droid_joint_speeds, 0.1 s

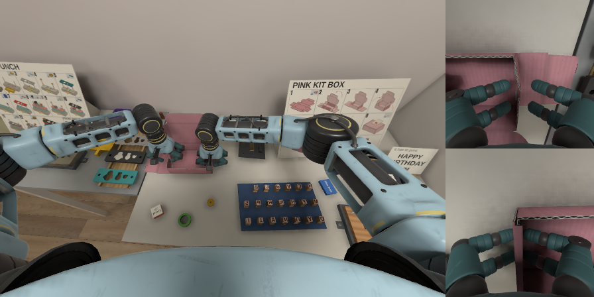R joints 75 6 -99 80 77 -77 -13, 435 43 -4, 0 0 -100, 2 100 0, 7, tips 19 -11 109, 19 12 109, -19 12 109, -19 -12 109. L joints 76 55 -94 108 77 -78 -36, 439 216 29, 0 0 -100, 2 100 0, 26, tips 19 23 110, 19 -20 110, -19 -21 110, -19 20 110. Torso joints 678. Base. Head 0 56. Camera 125 1 566, 56 0 -83, 0 -100 0

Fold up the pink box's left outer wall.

[0.01, 0.18, -0.02, 0.22, -0.03, 0.01, 0.05, 1.00, 0.000, -0.011, 0.005, 0.000, 0.000, 0.000, 0.000, 0.012, 0.005, 0.000, 0.014, 0.000, -0.02, 0.34, 0.18, 0.33, 0.27, 0.16, -0.03, 0.65, 0.000, 0.000, 0.000, 0.000, 0.000, 0.000, 0.000, 0.000, 0.000, 0.000, 0.000, 0.000, 0.000, 0.000, 0.000, 0.00, 0.00, 0.00]
